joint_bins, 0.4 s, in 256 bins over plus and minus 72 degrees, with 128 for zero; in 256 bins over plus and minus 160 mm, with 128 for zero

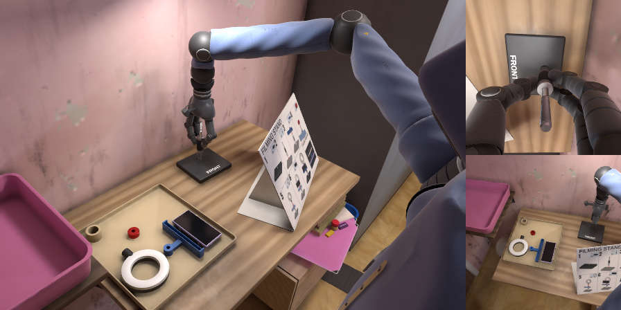R joints 109 40 -118 84 -77 16 139, 870 -360 112, -1 0 -100, 99 -11 -1, 13, tips 0 -19 176, 15 17 178, -15 16 178. Torso joints 618. Base. Camera 120 462 851, 48 -66 -58, -77 -63 8

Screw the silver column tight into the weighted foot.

130 127 123 129 131 130 122 25 128 118 131 128 136 130 128 136 130 129 128 128 128
